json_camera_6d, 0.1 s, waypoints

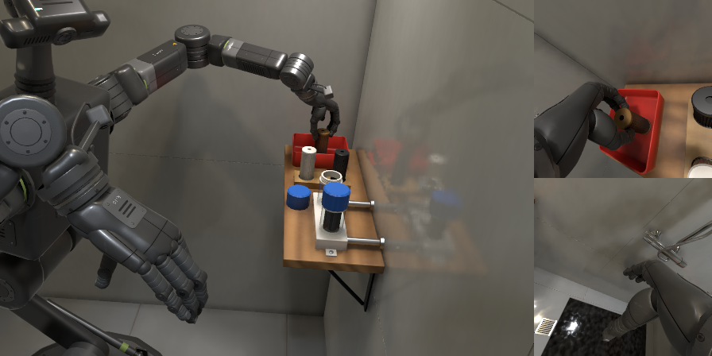R -137 129 569, -6 85 52, 98 15 -14, 96, tips 15 -12 123, 21 106 124, 4 106 125, -13 107 122, -28 104 102. L 156 -125 1375, -6 85 52, -80 28 -54, 35, tips 15 -23 124, 23 -72 125, 5 -72 125, -10 -43 56, -22 -42 51. Base. Camera 688, 6 -85 -52
{"right": {"position": [-0.137, 0.129, 0.569], "rotation": [0.194, -0.498, 0.845, 0.979, 0.151, -0.135], "gripper": 0.096, "thumb": [0.015, -0.012, 0.123], "index": [0.021, 0.106, 0.124], "middle": [0.004, 0.106, 0.125], "ring": [-0.013, 0.107, 0.122], "little": [-0.028, 0.104, 0.102]}, "left": {"position": [0.156, -0.125, 1.375], "rotation": [0.603, 0.441, -0.665, -0.796, 0.275, -0.539], "gripper": 0.035, "thumb": [0.015, -0.023, 0.124], "index": [0.023, -0.072, 0.125], "middle": [0.005, -0.072, 0.125], "ring": [-0.010, -0.043, 0.056], "little": [-0.022, -0.042, 0.051]}, "base": [0.000, 0.000, 0.000]}

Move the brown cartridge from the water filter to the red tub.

{"right": {"position": [-0.137, 0.129, 0.569], "rotation": [0.194, -0.499, 0.845, 0.979, 0.151, -0.136], "gripper": 0.096, "thumb": [0.015, -0.012, 0.123], "index": [0.021, 0.106, 0.124], "middle": [0.004, 0.106, 0.125], "ring": [-0.013, 0.107, 0.122], "little": [-0.028, 0.104, 0.102]}, "left": {"position": [0.156, -0.125, 1.375], "rotation": [0.612, 0.438, -0.658, -0.788, 0.275, -0.550], "gripper": 0.043, "thumb": [0.015, -0.016, 0.124], "index": [0.023, -0.078, 0.125], "middle": [0.005, -0.078, 0.125], "ring": [-0.011, -0.042, 0.056], "little": [-0.021, -0.041, 0.052]}, "base": [0.000, -0.001, -0.001]}
